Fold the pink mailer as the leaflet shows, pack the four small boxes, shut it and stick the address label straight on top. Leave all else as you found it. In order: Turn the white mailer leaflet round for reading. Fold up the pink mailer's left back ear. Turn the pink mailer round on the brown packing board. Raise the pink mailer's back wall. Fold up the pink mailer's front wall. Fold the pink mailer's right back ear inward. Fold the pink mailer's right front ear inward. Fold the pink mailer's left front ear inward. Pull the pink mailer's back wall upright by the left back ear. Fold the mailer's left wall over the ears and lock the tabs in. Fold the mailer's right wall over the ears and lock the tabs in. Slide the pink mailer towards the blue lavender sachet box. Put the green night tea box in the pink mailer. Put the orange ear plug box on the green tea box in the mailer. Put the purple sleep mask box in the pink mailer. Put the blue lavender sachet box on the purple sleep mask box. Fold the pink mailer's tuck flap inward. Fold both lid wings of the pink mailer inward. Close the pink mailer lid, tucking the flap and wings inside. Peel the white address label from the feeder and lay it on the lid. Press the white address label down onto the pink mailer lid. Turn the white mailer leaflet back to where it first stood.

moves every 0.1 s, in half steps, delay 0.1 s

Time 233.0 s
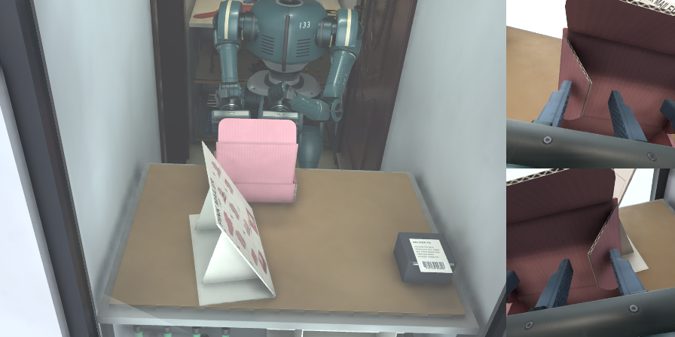C535 R493697553506537407400500493048e490720666 L527698554497536407400500503048e575714651

R469500517 L532502518
R471500508 L530502508
R482500500 L518500500
R492500500 L508500498
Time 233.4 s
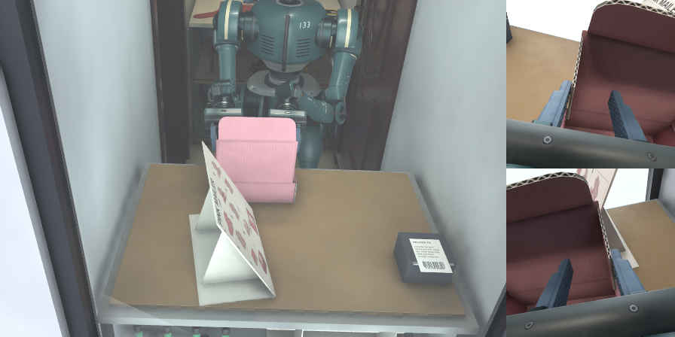C535 R487697556507537407400500493048e487722667 L533698557497536407400500503048e579718653

hold
hold
R482500493500500500503 L519500494500500500503
R465500487500500500514 L536500488500500500514
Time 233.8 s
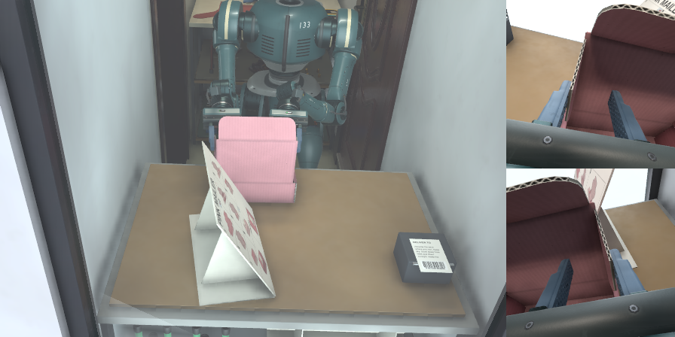C535 R487697556507537407400500493048e486722667 L533698557497536407400500503048e580718653

R461500479500498500500 L539502482500502500500
R468500484500494500523 L530500486500506500521
R473492528500494502500 L525492530502506498500e532514508
R476482572499494506500 L523484573501506494500e535526521
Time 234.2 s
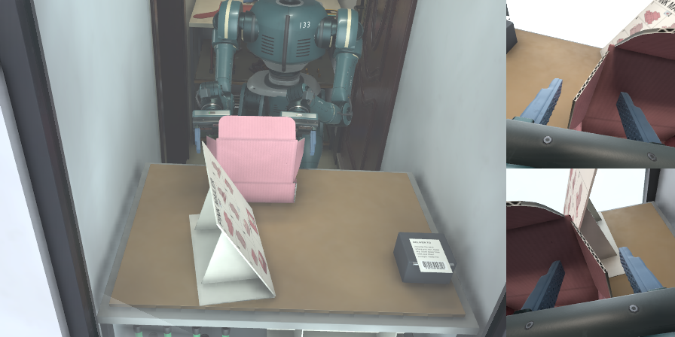C535 R479697553509538408400500490075e481720665 L541698554495537407400500506075e585719652

R485482566499488515500 L514482567499514486500
R490488531499478525500 L506486531499522476500
R495494505500474531500 L503492505500526469500
R498492498500472531500 L502492500500526469500
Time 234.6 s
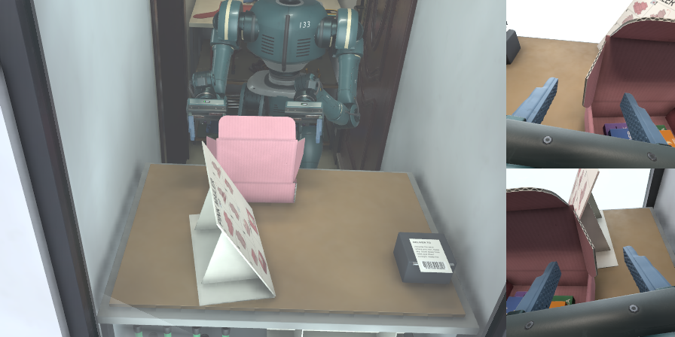C535 R476694564514538409403487479081e475723669 L543695565489537408402513517080e592722654

R498490498500472531500 L504490499500526469500
R496490499498474529500 L504492497502526469500
R496490499498474529500 L504492497500526469500
R496492499500474531500 L502492500500526469500
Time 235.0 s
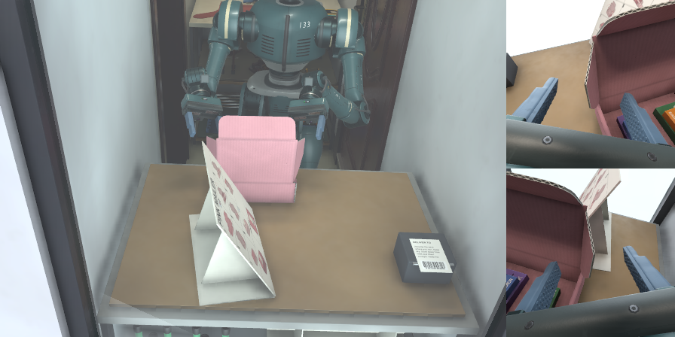C535 R475692563523541412414467462081e465720668 L544693565480541411412533535080e600718650

R498492498500474531500 L502492500500526469500
R496492499498474529500 L504492499500526469500
R496492499498472529500 L504492499500528469500
R496494499500472531500 L504492499500528471500
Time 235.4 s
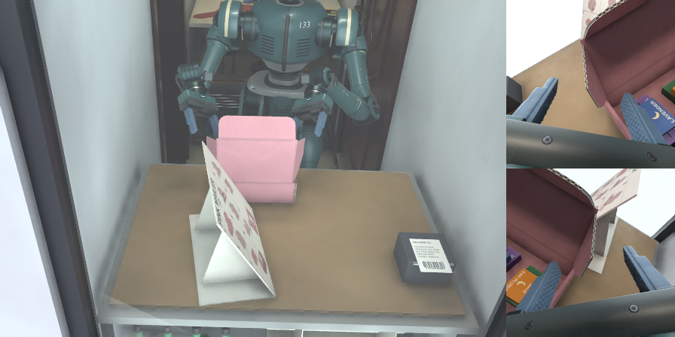C535 R475690563530547417432449447081e458715666 L545691565473546415430551550080e606712647

R496492501500474531500 L504492499500526471500
R496492501498474529500 L504494499500526469500
R494492499498474529500 L504492499500526469500
R494494499500474531500 L506492499500526469500
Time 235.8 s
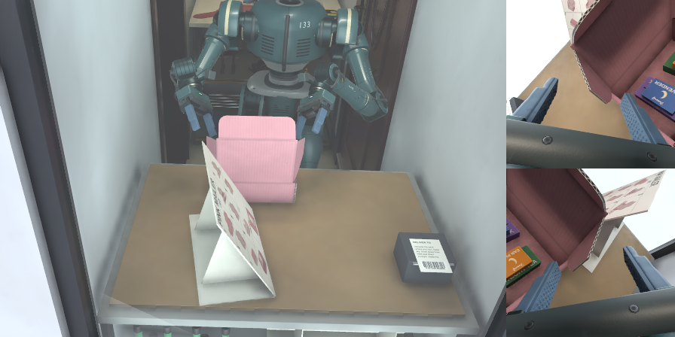C535 R474689563535553423456436437081e452708663 L545690565468553421454564561080e612706643

R494492499500474531500 L506494501502526469500
R496492499498474531500 L506494501502526469500
R494492499498474531500 L504492499500528469500
R494494501500472531500 L506492499500528469500
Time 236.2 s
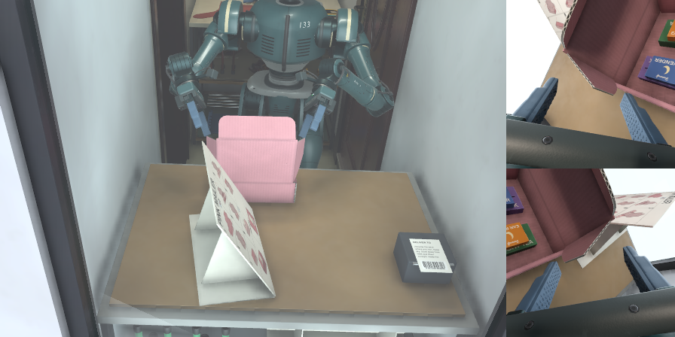C535 R473687563536560429484429432081e448701661 L547688565466561428481571568080e615699640

R494492499500472529500 L506494501500526469500
R494492499500474529500 L506492501500526471500
R492492500498474531500 L506494501500526469500
R492492500498476529500 L506494499500524471500
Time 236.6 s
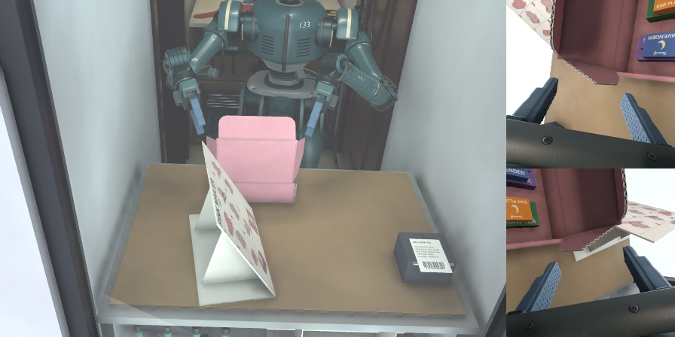C535 R471686563535568436513428431081e446694658 L548687565467568435510572569080e616692638

R496496499500484518500 L504496499500516482500
R500500500
hold
hold
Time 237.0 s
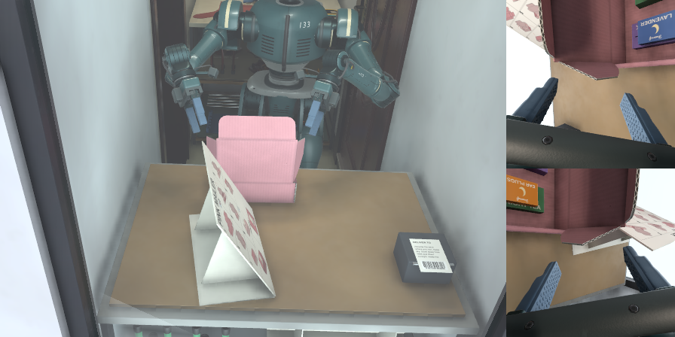C535 R471685563533572439528431434081e446690657 L549686564469572438525569567080e616688636

R500500500
Le482522502
Le460542504
Le446550507
L500500500e444544507
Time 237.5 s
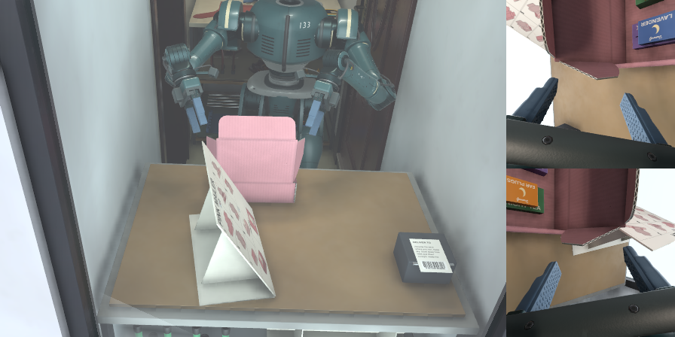C535 R471685563533572439528430434081e446690657 L549686564468571438525570567080e612692636

Le441542510
Le437536511
Le435532513
Le453520510
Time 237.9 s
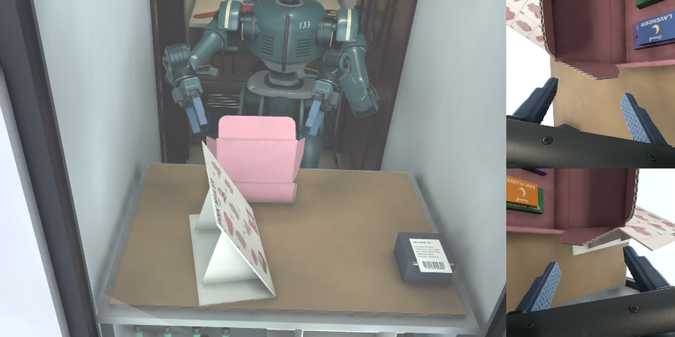C535 R471685563533572439527430434081e446690657 L549686565468572438525570567080e600700638

hold
L502500500
hold
hold
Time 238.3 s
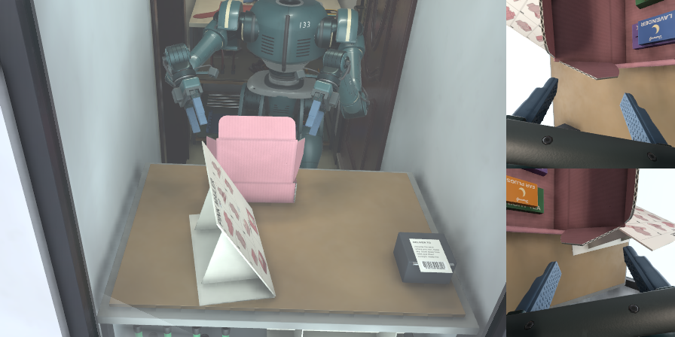C535 R471685563533572439527430434081e446690657 L549686565468572438525570567080e594703640

R503504473500498500500 L503504473500498500500
R509508447 L501508447498498500500
R519512435498498500500 L493512434
R527512441 L480510443
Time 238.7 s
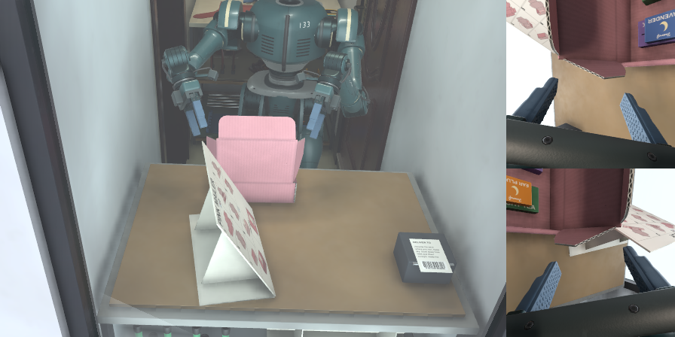C535 R471686557534572439528430434081e449687654 L549687559469571437524570567080e594701639

R527506472 L474504473
R527502501500500500500 L473502499
R526500517 L473498516
R526498519500500500495 L473498518500498500495
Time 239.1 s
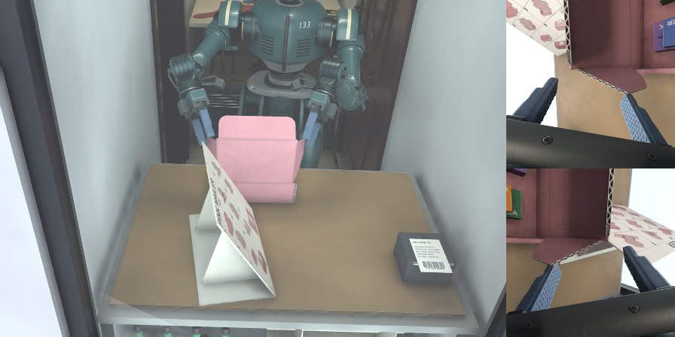C535 R477688551534571439528430434081e454684651 L545688552469571437524570567080e591697637

R528500519 L473500516
R528502517500500500495 L470502514500500500496
R527502511 L471502510
R522502506 L478502504
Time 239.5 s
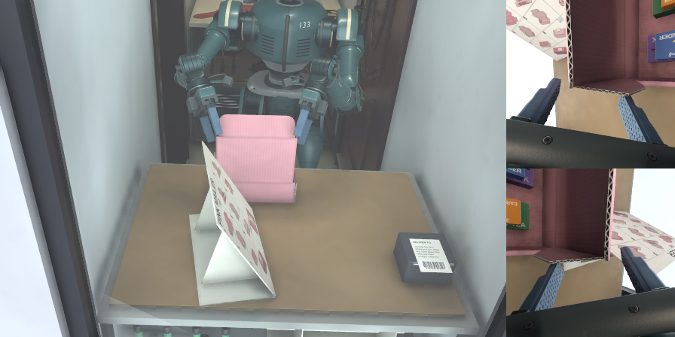C535 R483688555534571439529430435074e454687652 L539688556470571437524570567074e588698638

R515500501 L488500500
hold
hold
hold
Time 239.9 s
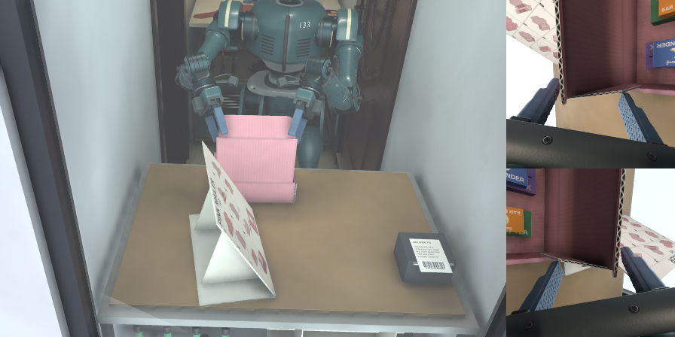C535 R486688555534571439529430435074e455688652 L536688556469571437524570567074e586698638

R502502502500500498500 L496504503
R503506505498500498500 L495506505498502502500
R502510512493498497500 L497508513494502501500
R500512518491498498500 L498512519490502502500
R499516527487498497500e485552528 L499518527488502502500
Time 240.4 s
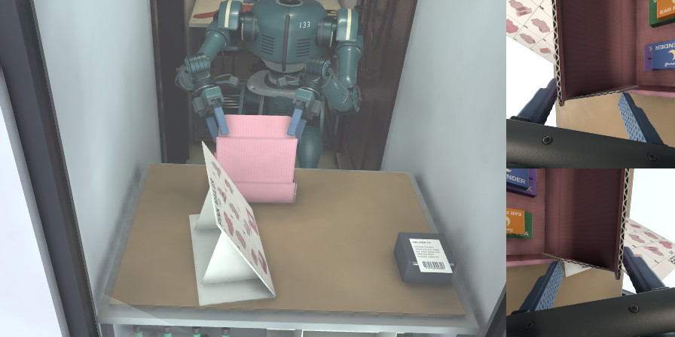C535 R486689556535570437528428436074e454691653 L535689558468569435524572565074e587700639

R499522533485496495494 L501526533486504503493
R497532535483496495500 L501534535484504503500e518564539
R495542534483496495489 L503542532482504502486
R494550528483496497500 L506552527482504502500
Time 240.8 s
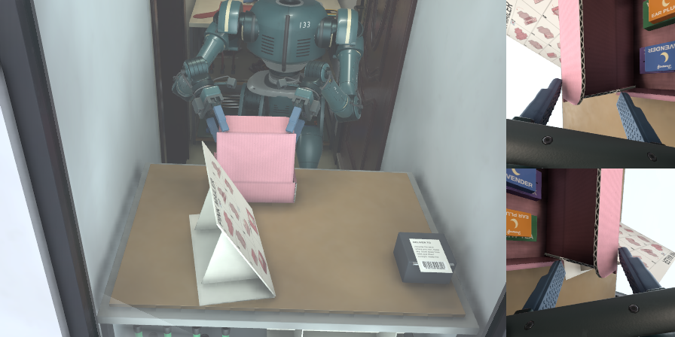C535 R486691563539560430527420446069e450702660 L535692565464560428523580556068e590710644

R490562520485496499492 L510562520485502499492
R491560516485498499500 L509558514485502499500
R492548520483498497496 L508546517484502501496
R493540518485498497500 L506540517484502501500
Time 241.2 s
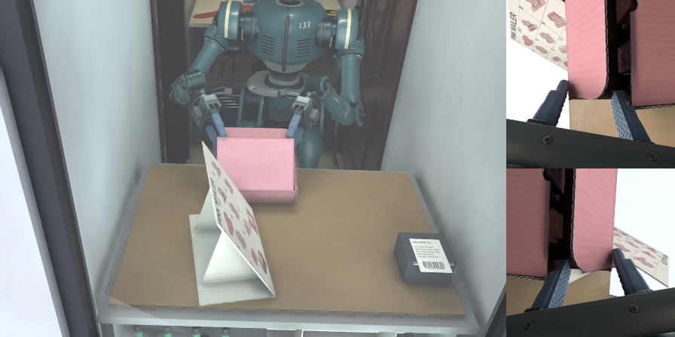C535 R485700569543549424527413459055e446714672 L535701570461549422524587543054e596722654

R496536511487498499500 L504536511488502500500
R499520506 L502518508492502500500
L501508504
hold
